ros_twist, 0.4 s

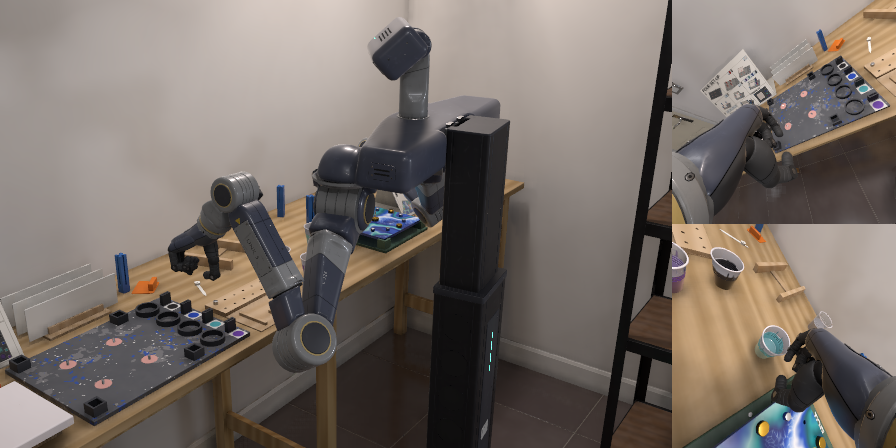R 485 -476 90, 0 -1 -100, 86 51 -1, 13, tips 17 27 107, 18 67 108, 7 43 72, -10 41 62, -22 40 57. L 322 380 274, 0 0 -100, -100 0 0, 15, tips 17 -26 107, 17 -68 108, 6 -44 74, -10 -40 66, -21 -39 60. Base. Camera -589 1463 934, 45 -82 -36, -88 -48 0

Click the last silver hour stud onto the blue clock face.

right_twist: {linear: {x: 0.032, y: 0.278, z: 0.010}, angular: {x: 0.00, y: -0.01, z: 0.36}}
right_gripper: {position: 0.013}
right_thumb: {thumb_x: 0.000, thumb_y: 0.000, thumb_z: 0.000}
right_index: {index_x: 0.000, index_y: 0.000, index_z: 0.000}
right_middle: {middle_x: 0.000, middle_y: 0.000, middle_z: 0.000}
right_ring: {ring_x: 0.000, ring_y: 0.000, ring_z: 0.006}
right_little: {little_x: 0.000, little_y: 0.000, little_z: 0.000}
left_twist: {linear: {x: 0.000, y: 0.001, z: 0.000}, angular: {x: 0.00, y: 0.00, z: 0.00}}
left_gripper: {position: 0.015}
left_thumb: {thumb_x: 0.000, thumb_y: 0.000, thumb_z: 0.000}
left_index: {index_x: 0.000, index_y: 0.000, index_z: 0.000}
left_middle: {middle_x: 0.000, middle_y: 0.000, middle_z: 0.000}
left_ring: {ring_x: 0.000, ring_y: 0.000, ring_z: 0.000}
left_little: {little_x: 0.000, little_y: 0.000, little_z: 0.000}
cmd_vel: {linear: {x: 0.000, y: 0.000}, angular: {z: 0.000}}
